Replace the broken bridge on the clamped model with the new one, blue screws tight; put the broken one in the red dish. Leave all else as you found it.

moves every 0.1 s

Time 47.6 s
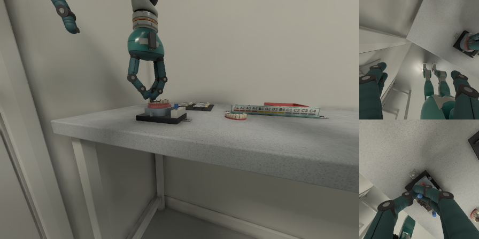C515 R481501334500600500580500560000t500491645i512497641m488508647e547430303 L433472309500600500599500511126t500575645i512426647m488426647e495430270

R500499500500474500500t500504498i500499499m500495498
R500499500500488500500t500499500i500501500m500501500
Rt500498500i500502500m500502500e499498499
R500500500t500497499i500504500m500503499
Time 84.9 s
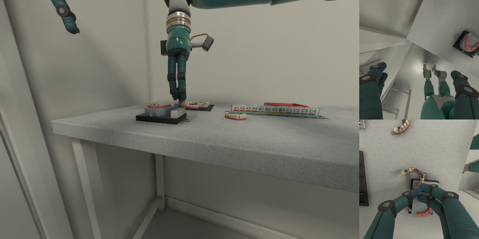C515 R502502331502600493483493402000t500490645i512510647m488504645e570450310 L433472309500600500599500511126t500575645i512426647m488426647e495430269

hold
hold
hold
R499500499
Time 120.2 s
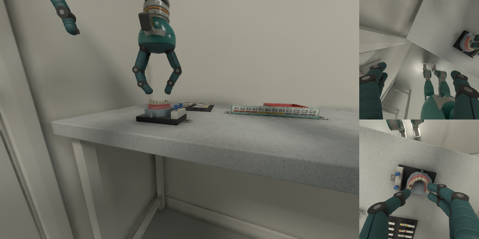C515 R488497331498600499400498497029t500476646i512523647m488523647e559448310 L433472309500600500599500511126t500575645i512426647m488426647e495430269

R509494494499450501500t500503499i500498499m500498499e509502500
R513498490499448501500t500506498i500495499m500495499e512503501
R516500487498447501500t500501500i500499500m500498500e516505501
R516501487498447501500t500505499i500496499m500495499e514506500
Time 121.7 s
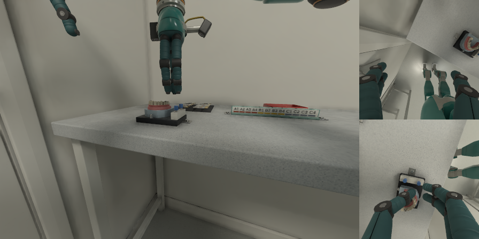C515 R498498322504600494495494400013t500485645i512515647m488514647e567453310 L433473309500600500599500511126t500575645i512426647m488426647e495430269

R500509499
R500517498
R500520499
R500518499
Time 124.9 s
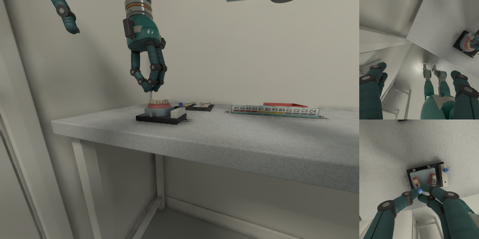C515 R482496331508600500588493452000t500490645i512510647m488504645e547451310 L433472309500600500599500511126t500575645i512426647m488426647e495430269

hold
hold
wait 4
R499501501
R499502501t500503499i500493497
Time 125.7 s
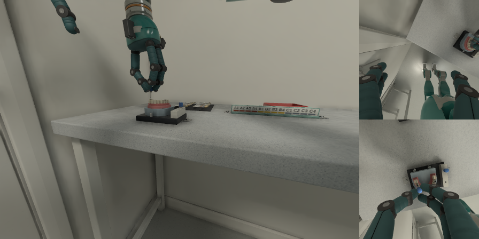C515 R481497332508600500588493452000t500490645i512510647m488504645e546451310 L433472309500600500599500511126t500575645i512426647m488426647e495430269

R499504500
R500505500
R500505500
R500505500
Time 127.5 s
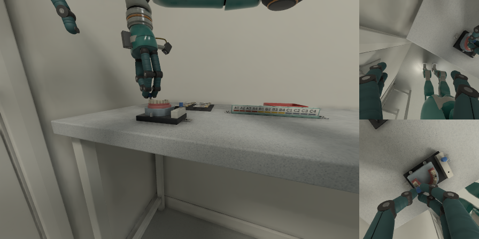C515 R481500332507600497555493417001t500489646i512509646m488504645e546454310 L433472309500600500599500511126t500575645i512426647m488426647e495430269

R501500503500559500500
R502499504500559500500e503497501
R502499504499560500500e507496500
R503500503499560500500e508496501
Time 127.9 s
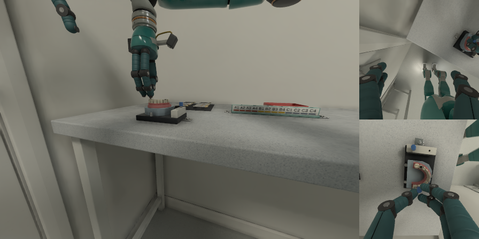C515 R481500334501600493471493405000t500490646i512510647m488504645e548453310 L433472309500600500599500511126t500575645i512426647m488426647e495430269

R504500502499559499500
R504500502499559499500
R504499501500559500500e512494501
R504500500500559500500e514490500
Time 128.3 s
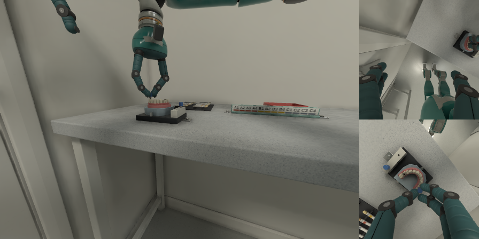C515 R482500334495600494408493462000t500491645i512511647m488504645e552451311 L433472309500600500599500511126t500575645i512426647m488426647e495429269

R504500500499558500500
R503499500499558500500
R503500500500559500500e509491498
R503499499500559500500
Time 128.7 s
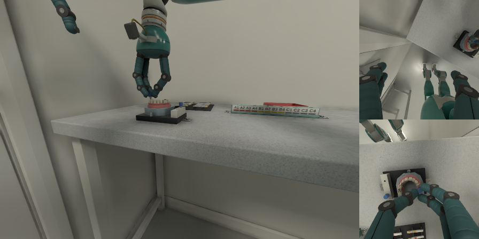C515 R483500334492600500412493547000t500491645i512511647m488504645e557447310 L433472309500600500599500511126t500575645i512426647m488426647e495429270

R503499498499559500500e505488497
R502500498499559500500
R502500498500559500500
R502500498500558500500e496487496
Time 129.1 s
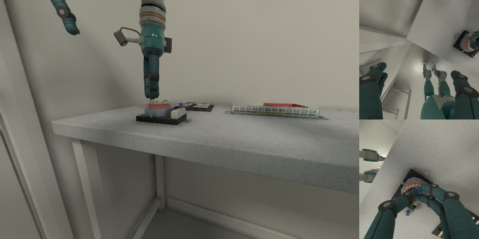C515 R483501333494600506481493598000t500491645i512511647m488504645e558443309 L433472309500600500599500511126t500575645i512426647m488426647e495430269

R501500498499558500500
R500500498499558500500
R499500497499559499500e488488495
R499500498499559499500
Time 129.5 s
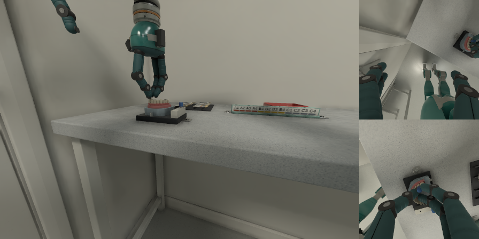C515 R483500332500600508563494577000t500490645i512510647m488504645e554438307 L433472309500600500599500511126t500575645i512426647m488426647e495430269

R499500498500559499500
R498500499500558500500e485490495
R498501499500554500500t500503499i500496499
R499500499500535499500t500501500i500499500
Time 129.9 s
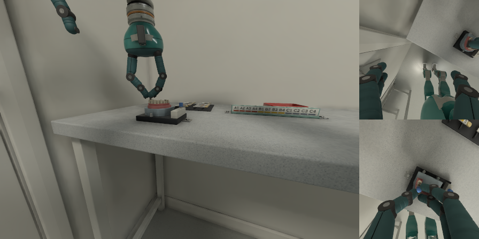C515 R482500331505600506600494508000t500490646i512510647m488504645e549434305 L433472309500600500599500511126t500575645i512426647m488426647e495430269

R500501500499515499500t500499500i500501500m500501500
R501501500t500498500i500503500m500503500
Rt500497499i500504499m500504500
Rt500496499i500505500m500505500
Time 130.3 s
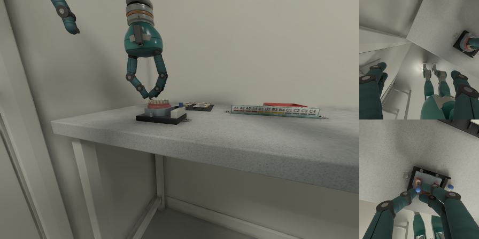C515 R482500331506600504600494501006t500487646i512513647m488507645e548434305 L433472309500600500599500511126t500575645i512426647m488426647e495430269

Ri500503500
R500500500500494500500
R501500500500473501500m500504501
R502500500500452501500m500504501e512504503
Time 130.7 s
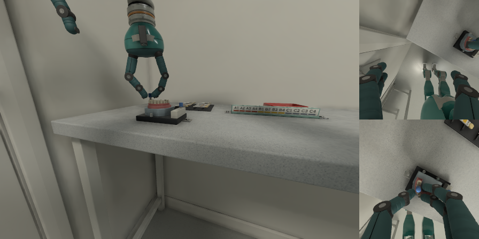C515 R483501331504600506596494528011t500484645i512515647m488511645e549435305 L433472309500600500599500511126t500575645i512426647m488426647e495430269

R503500501500443501500m500504501
R503499502500442500500m500503501
R503500503500441500500
R502500503499440500500e509510504
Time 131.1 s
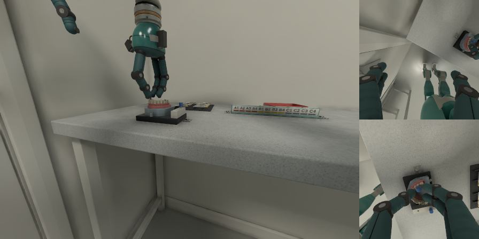C515 R484501332498600506538495592013t500484645i512515647m488514646e555439307 L433472309500600500599500511126t500575645i512426647m488426647e495430269

R501500503499441499500
R500499503500442500500
R500500503500442500500e502509503
R500501504500441499500
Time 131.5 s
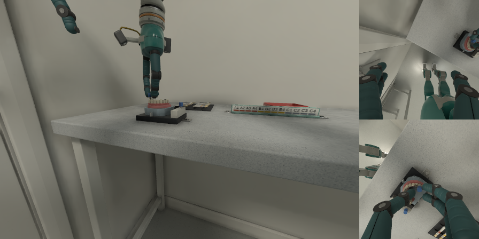C515 R484500334495600503453495588013t500484645i512515647m488514646e557443309 L433472309500600500599500511126t500575645i512426647m488426647e495430269

R498500503500441499500
R498500502501441499500e496508502
R497500501501440499500
R497500501501441499500
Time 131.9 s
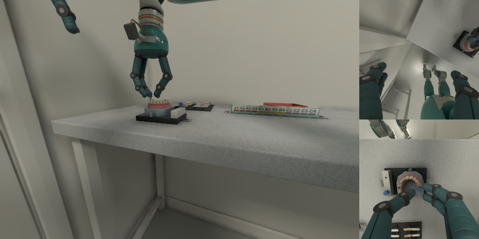C515 R483500334496600499402497519013t500484645i512515647m488514646e555448310 L433472309500600500599500511126t500575645i512426647m488426647e495430269

R497501500501442499500e493506501
R497500499501441499500
R497500499501441499500
R498500499501440500500e497503500
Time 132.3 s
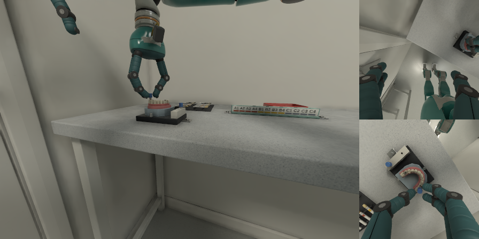C515 R481501334499600498423498436013t500484645i512515647m488514646e551451310 L433472309500600500599500511126t500575645i512426647m488426647e495430269

R498500498501441500500
R499500497502441500500
R499500497502441501500
R500500497501441501500e501503501
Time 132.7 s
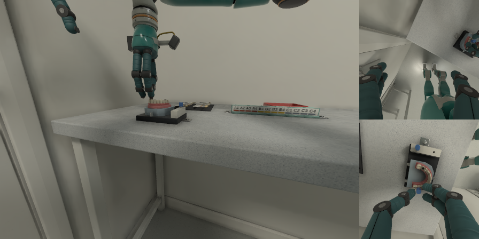C515 R481500333500600500502500400013t500484645i512515647m488514646e551453311 L433472309500600500599500511126t500575645i512426647m488426647e495430269

R501500498501441500500
R501500498501441501500
R502500498501442501500e504503501
R502500499501446500500t500504500i500495500m500496500
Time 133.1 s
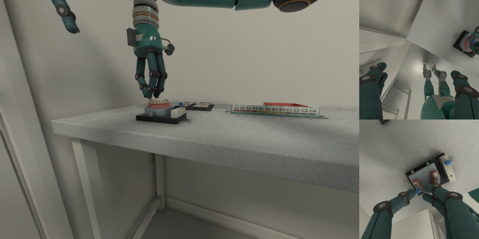C515 R482500332499600501578501437013t500484645i512515647m488514646e552454311 L433472309500600500599500511126t500575645i512426647m488426647e495430269

R501500499501465500500
R500500499500485500500t500504500i500495500m500495500
Rt500499500i500494500m500495500
Ri500495500m500495500
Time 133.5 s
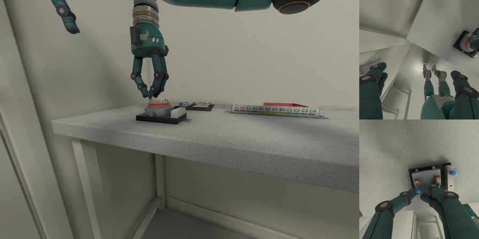C515 R482500332500600501590501457006t500485646i512509647m488509647e552455311 L433472309500600500599500511126t500575645i512426647m488426647e495430269

R500500500500500500500i500494500m500495500
R500500500t500504499i500498499m500499499
R500500500500506500500t500508497i500496497m500498498
R499500500500527500500t500507498
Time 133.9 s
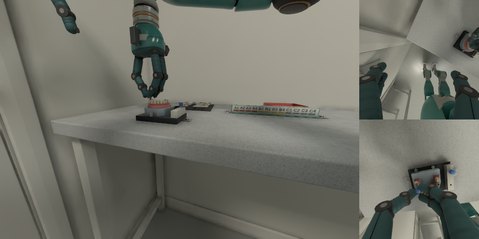C515 R482500332500600501586501449002t500486645i512507646m488505645e552455311 L433472309500600500599500511126t500575645i512426647m488426647e495430269

R498500501499548500500i500496498e499496499
R499500502499557500500m500499500
R500500502499559500500i500495498e499493499
R500500502500559500500t500506498i500494498m500498500
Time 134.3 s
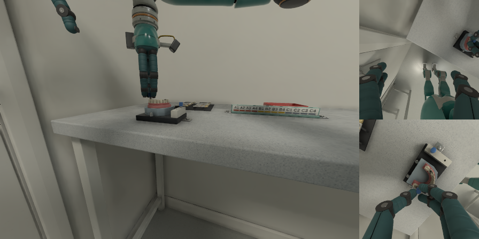C515 R481500333499600500518500402001t500488645i512507646m488504645e552453311 L433472309500600500599500511126t500575645i512426647m488426647e495430269

R500500503500559500500t500507497i500493497m500497499
R501500503499559500500t500508497i500492497e500495499
R502500502499559500500t500508496i500490496m500497498
R502500502499559500500t500509496m500497498
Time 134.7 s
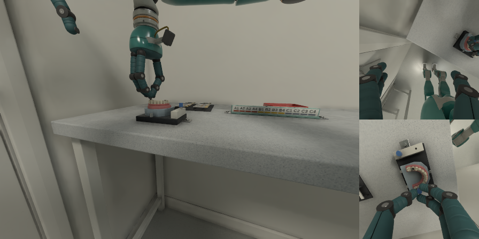C515 R481501334499600501436500423000t500490644i512508647m488501644e552451310 L433472309500600500599500511126t500575645i512426647m488426647e495430269

R502500501499559500500i500489495e501495499 Le500501500
R502500501500559500500i500488495
R503500501500559499500m500498500
R503500501499558500500e502492498
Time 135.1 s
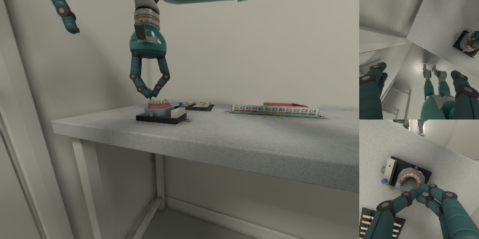C515 R482501334500600500400500501000t500490644i512508647m488500643e552449310 L433472309500600500599500511126t500575645i512426647m488426647e495430269

R503500501499558500500
R503500500500559500500
R503500500500559500500e503492498
R503500500500559500500
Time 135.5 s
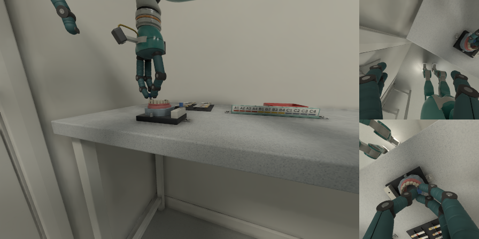C515 R483501333499600501438499578000t500490644i512508647m488500644e553446309 L433472309500600500599500511126t500575645i512426647m488426647e495430269

R503500499499560500500
R503500499499559500500t500508497i500489495e501492498
R503500498499559499500
R502500498500559499500e498490497
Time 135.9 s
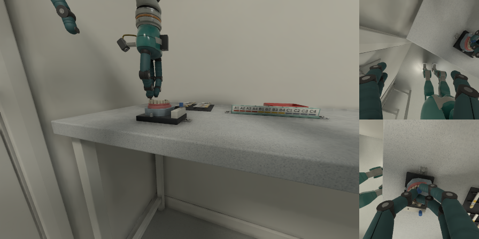C515 R483501333499600500522500598000t500489645i512508647m488500644e553442308 L433472309500600500599500511126t500575645i512426647m488426647e495430269

R502500498500559499500
R501500498499559500500e499489496
R501500498499559500500
R500500498499559500500
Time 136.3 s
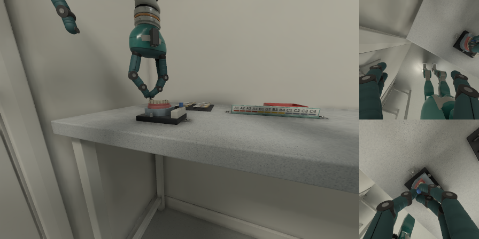C515 R482501332499600501589500545000t500489645i512507647m488500643e552438307 L433472309500600500599500511126t500575645i512426647m488426647e495430269

R500501498499554500500t500507498i500492497e497490496
R501501498500534499500t500502499i500498499m500500499
R501500498500515499500t500499500i500501500m500501500
Rt500498499i500503500m500503500
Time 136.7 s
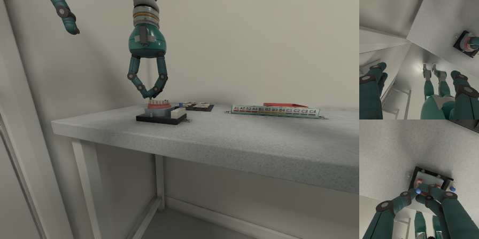C515 R482501332500600501600500503000t500487646i512508647m488500643e551435305 L433472309500600500599500511126t500575645i512426647m488426647e495430269

Rt500498499i500504500m500505501
Rt500497500i500504500m500505501
Rt500498500
R500500500500494500500i500503500m500503500
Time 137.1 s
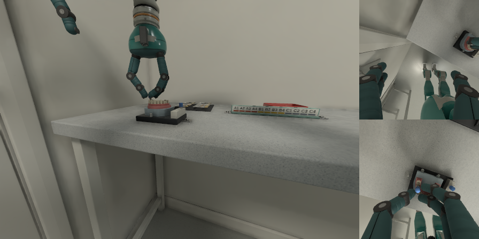C515 R482501332500600500600500504007t500484645i512512647m488505644e551435306 L433472309500600500599500511126t500575645i512426647m488426647e495430269

R501500501500473500500t500501500i500503500m500507501
R502500501500452500500t500501500m500508502
R502501501500443500500m500507502e504508503
R502500502501442500500m500505502
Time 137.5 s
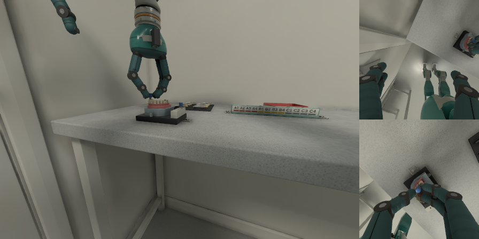C515 R483501332500600500574500567011t500485645i512514647m488512646e552438307 L433472309500600500599500511126t500575645i512426647m488426647e495430269

R501499502501442500500
R501500502500441500500
R501501503500442500500e500508503
R500500503500441500500
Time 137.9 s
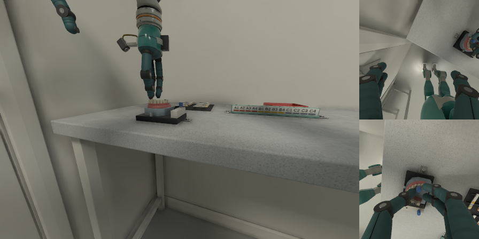C515 R484501333500600501495499600012t500485645i512515647m488514647e553442308 L433472309500600500599500511126t500575645i512426647m488426647e495430269

R499499502500441500500
R499500502500442500500
R499501502501442500500e499507502
R498500501501441500500
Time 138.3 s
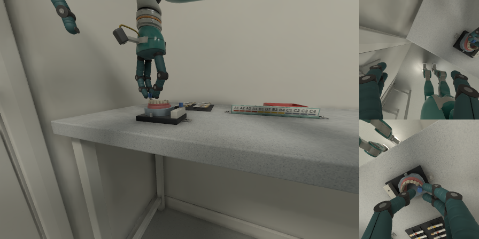C515 R483501334500600501420499560012t500485645i512515647m488514647e553447309 L433472309500600500599500511126t500575645i512426647m488426647e495430269

R497500501500441500500e499504500
R498501501500441500500
R498500500501441500500
R498500499501441500500
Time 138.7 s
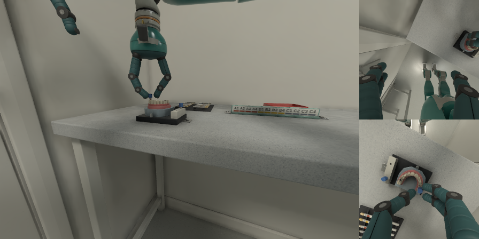C515 R482501334500600501403500476012t500485645i512515647m488514647e552449310 L433472309500600500599500511126t500575645i512426647m488426647e495430269

R498500499500442500500e497504501
R498500499500442500500
R498500498501441500500
R498499498501441500500e500503500
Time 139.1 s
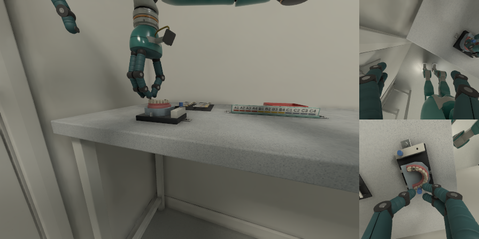C515 R481501333500600501457500410012t500485645i512515647m488514647e551452311 L433472309500600500599500511126t500575645i512426647m488426647e495430269

R499500498501441500500
R500500498501442500500
R501501497500441500500e501504501
R501500498500441500500
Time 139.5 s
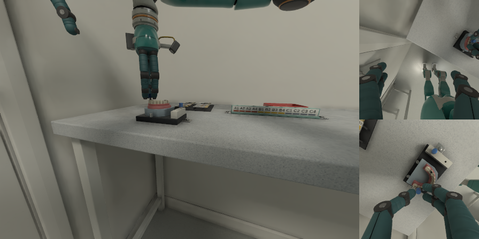C515 R481501332500600500543500410012t500485645i512515647m488514647e552453311 L433472309500600500599500511126t500575645i512426647m488426647e495430269

R501500498501442500500
R501500498501447500500t500504500i500495500m500495500e503502500
R501500499500466500500
R501499500500485500500t500499500i500495500m500495500
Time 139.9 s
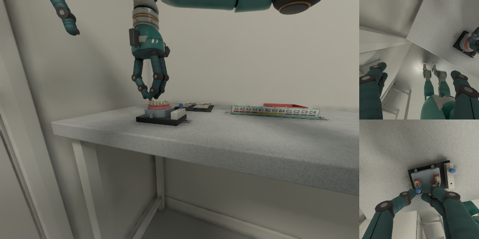C515 R482501332500600500588501452007t500486646i512511647m488511647e552455311 L433473309500600500599500511126t500575645i512426647m488426647e495430269

Rt500499500i500494500m500495500
Ri500494500m500495500
R500500500t500501500i500499500m500499500
Rt500505498i500498498m500498498
